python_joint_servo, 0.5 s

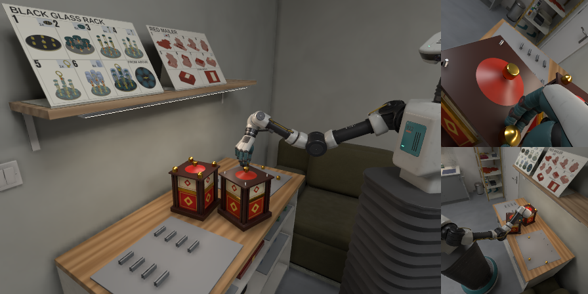R joints 50 25 66 50 -98 -53, 594 -354 237, 0 0 -100, 62 79 0, 21, tips 15 28 125, 24 64 125, 6 63 126, -10 40 66, -21 39 60. Torso joints 443. Base. Camera 790 782 724, -5 -94 -33, -100 6 0
arm.servo_j([0.880, 0.439, 1.153, 0.878, -1.706, -0.925])
arm.gripper.move(0.021)
arm.move_thumb(0.015, 0.028, 0.125)
arm.move_index(0.024, 0.064, 0.125)
arm.move_middle(0.006, 0.063, 0.126)
arm.move_ring(-0.010, 0.040, 0.066)
arm.move_little(-0.021, 0.039, 0.060)
torso.move(0.443)
base.move(0.000, 0.000, 0.000)

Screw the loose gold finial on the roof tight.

arm.servo_j([0.795, 0.445, 1.295, 0.825, -1.639, -0.692])
arm.gripper.move(0.001)
arm.move_thumb(0.018, 0.057, 0.114)
arm.move_index(0.022, 0.051, 0.121)
arm.move_middle(0.005, 0.049, 0.120)
arm.move_ring(-0.010, 0.040, 0.061)
arm.move_little(-0.020, 0.040, 0.055)
